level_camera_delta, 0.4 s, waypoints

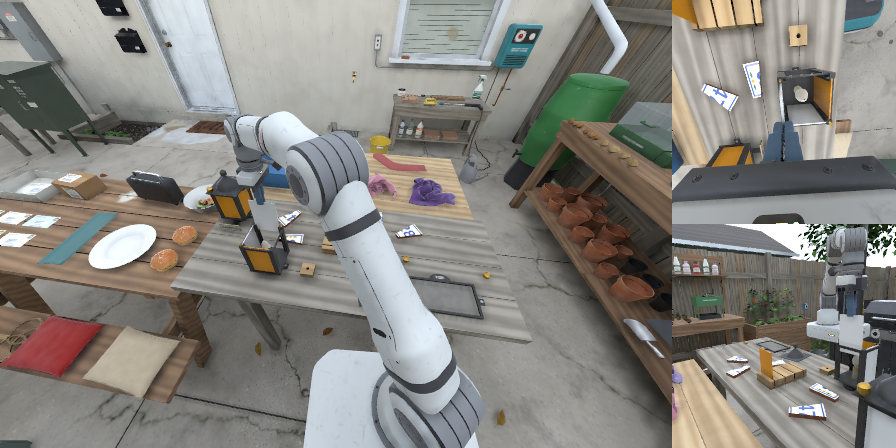R -243 466 557, -3 100 -2, -15 -3 -99, 2. Base. Camera 760, 0 72 69, 100 0 0

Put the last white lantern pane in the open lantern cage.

R495575500501500504498 B500500500
